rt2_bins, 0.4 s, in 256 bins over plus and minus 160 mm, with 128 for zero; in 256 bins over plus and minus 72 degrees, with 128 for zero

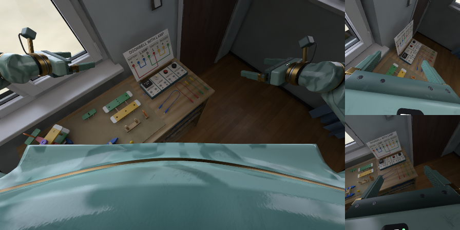R 454 -322 1267, 71 41 -57, 50 -87 0, 110. L 495 365 1267, 74 -36 -57, -44 -90 0, 110. Base. Camera 72 0 1674, 41 0 -91, 0 -100 0

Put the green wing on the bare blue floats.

0 128 128 100 128 128 128 0 128 128 101 128 128 128 0 128 128 128
